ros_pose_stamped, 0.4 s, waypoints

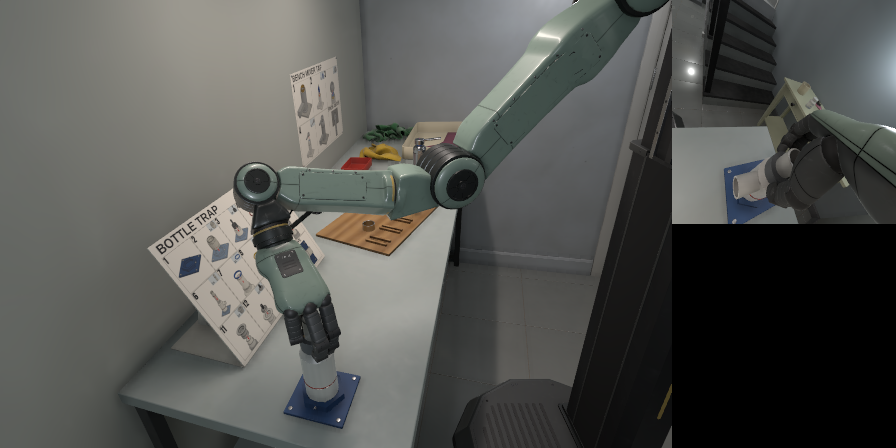R 605 282 147, -1 0 -100, -50 86 0, 48, tips 20 22 149, 31 89 150, 8 89 150, -13 49 79. Base. Camera 487 779 617, 11 -88 -47, -99 -7 -10
pose: {position: {x: 0.6050, y: 0.2818, z: 0.1467}, orientation: {x: 0.262, y: -0.965, z: 0.000, w: 0.003}}
gripper: {position: 0.0481}
thumb: {thumb_x: 0.0197, thumb_y: 0.0219, thumb_z: 0.1489}
index: {index_x: 0.0307, index_y: 0.0890, index_z: 0.1498}
middle: {middle_x: 0.0084, middle_y: 0.0892, middle_z: 0.1499}
ring: {ring_x: -0.0135, ring_y: 0.0486, ring_z: 0.0794}
base: {forward: 0.0000, left: 0.0000, turn_left: 0.000}

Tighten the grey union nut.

pose: {position: {x: 0.6051, y: 0.2818, z: 0.1466}, orientation: {x: 0.167, y: -0.986, z: -0.001, w: -0.001}}
gripper: {position: 0.0284}
thumb: {thumb_x: 0.0213, thumb_y: 0.0433, thumb_z: 0.1437}
index: {index_x: 0.0297, index_y: 0.0786, index_z: 0.1478}
middle: {middle_x: 0.0074, middle_y: 0.0789, middle_z: 0.1466}
ring: {ring_x: -0.0135, ring_y: 0.0487, ring_z: 0.0752}
